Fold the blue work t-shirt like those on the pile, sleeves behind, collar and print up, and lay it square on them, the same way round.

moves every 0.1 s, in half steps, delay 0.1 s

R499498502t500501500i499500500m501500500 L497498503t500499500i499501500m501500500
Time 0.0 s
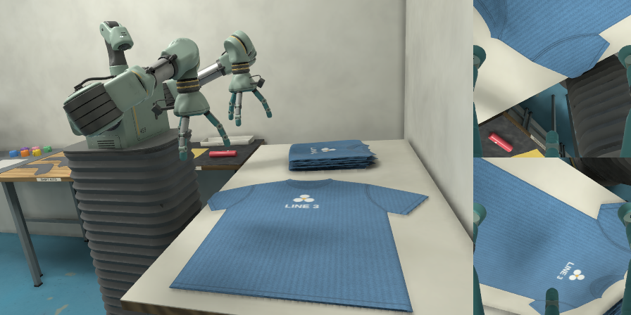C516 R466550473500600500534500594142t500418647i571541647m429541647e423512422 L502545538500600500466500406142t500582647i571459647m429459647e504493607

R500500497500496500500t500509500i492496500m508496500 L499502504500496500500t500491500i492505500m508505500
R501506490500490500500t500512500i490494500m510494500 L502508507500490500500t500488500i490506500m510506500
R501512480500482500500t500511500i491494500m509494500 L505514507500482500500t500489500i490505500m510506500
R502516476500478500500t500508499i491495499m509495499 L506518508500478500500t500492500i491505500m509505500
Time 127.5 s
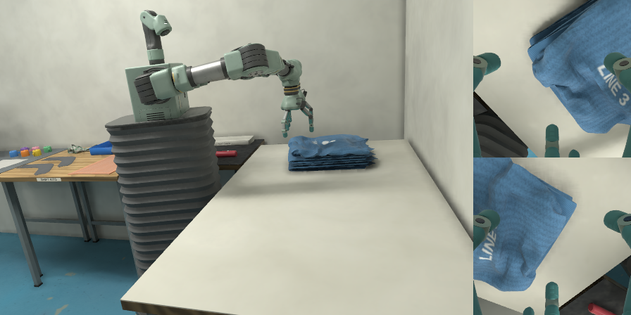C516 R551571594501600501402501520120t500432647i558534646m441534646e511498537 L561571643501600500598499479119t500568647i558466647m441466647e509508691

R493426486496500489500 L499424510497500487500
R493426486496500486500 L498424512497500485500
R493424484495500481500 L498424514497500482500
R493424484495500478500 L498424514497500479500
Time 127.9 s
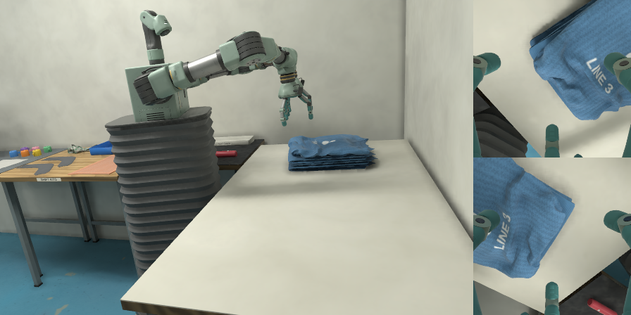C516 R551559592508600499402508520120t500432647i558534646m441534646e509488534 L562558645508600498597491479119t500568647i558466647m441466647e507500695

R491424482495500475500 L498424514495500475500
R491424482495500472500 L498424514495500472500
R491426482493500471500 L499426517493500471500
R490428484495500469500 L499428517493500468500
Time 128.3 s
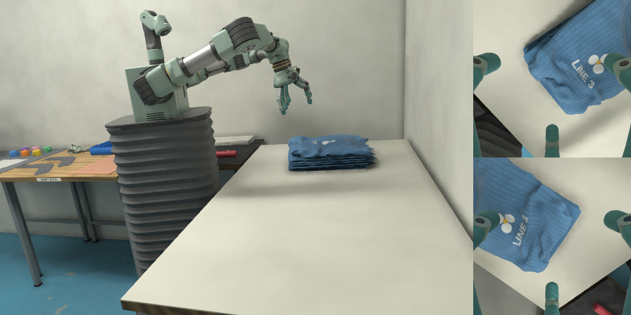C516 R550545589524597496405525520120t500432647i558534646m441534646e504478530 L563545648523597495595476480119t500568647i558466647m441466647e502495702

R491432482493500468500 L499430517493500468500
R491434482493500468500 L500432516493500468500
R491436482493500468500 L498434514493500468500
R493440481493500468500 L498440514493500468500
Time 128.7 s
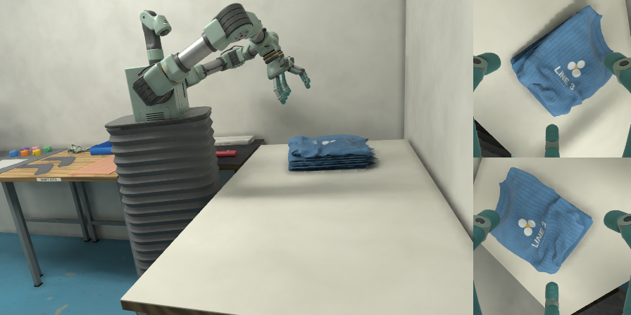C516 R549533586543590492412543518120t500432647i558534646m441534646e499469527 L563533651542590491588457481119t500568647i558466647m441466647e497492710

R493444481495500469500 L498444514493500468500
R493450484493500471500 L500448513495500469500
R493454486493500474500 L500454513495500472500
R495460488494500476500 L499460510497500476500
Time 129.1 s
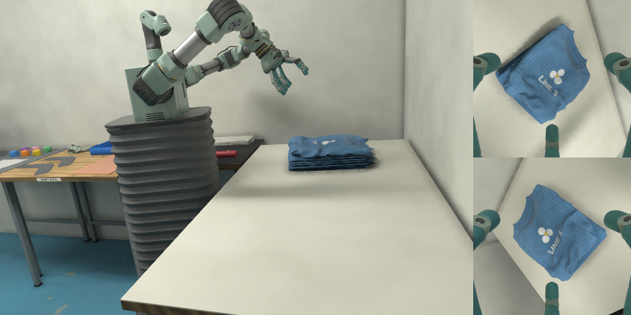C516 R549524583559580488422560516120t500432647i558534646m441534646e494461525 L564523653559580487578440483119t500568647i558466647m441466647e491492717

R496474492497500485500 L498474506497500485500
R497486495 L497486500
hold
hold
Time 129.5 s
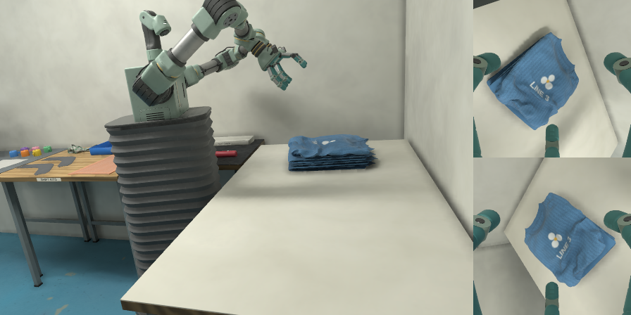C516 R549519582565574487427567515120t500432647i558534646m441534646e491458524 L564519655565574486573433484119t500568647i558466647m441466647e488492720

hold
R502510501502500504500t500504500i496497500m504498500 L498510493500500506500t500495500i496502500m503502500
R505522507502500510500t500512500i489494500m511494500 L497522487502500510500t500488500i490506500m510506500
R508536512503500515500i489494500m511494500 L499536483503500515500i490506500m510506500
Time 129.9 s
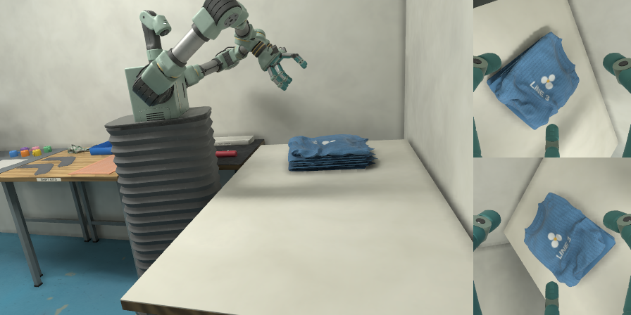C516 R549520582565575487426566515115t500434647i556533646m443533646e492458524 L564520654564575486574434484115t500565647i557467647m443467647e489492720

R510542513503500518500t500509499i489494500m511494500 L501540480504500517500t500492500i490506500m510506500
R512544513503500518500i490494500m511494500 L500544479505500519500t500496500i490506500m510506500
R512546513505500519500t500504500i490494500m511494500 L500546479505500519500t500496500i490506500m510506500
R511550515506500521500t500505500i490494500m511494500 L497550476505500522500t500495500i490506500m510506500
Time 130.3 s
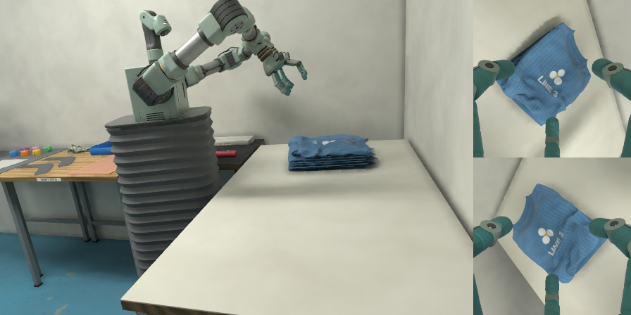C516 R551528585556582488420557516087t500445646i543525646m457525646e496463527 L565528651556582488580443483088t500555647i544475647m455475647e492493716

R510552516506500521500t500508500i490494500m510494500 L499552476505500522500t500493500i490506500m511506500
R511554517505500522500t500509500i490494500m510494500 L501552474505500522500t500492500i490506500m511506500
R514556517505500522500t500512500i496497500m504498500 L499556476505500522500t500489500i496502500m505502500
R516558516505500522500t500512500i496497500m504498500 L498558477505500522500t500488500i495502500m505502500
